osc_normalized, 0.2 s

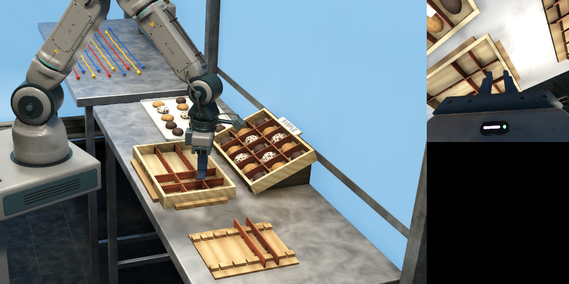R 314 -378 940, 0 0 -100, -72 -69 0, 24. Base. Camera -678 -1529 1706, 61 68 -41, 76 -65 4

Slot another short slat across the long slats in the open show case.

[-0.040, -0.164, -0.012, 0.003, 0.000, -0.216, 0.56, 0.000, 0.000, 0.000]
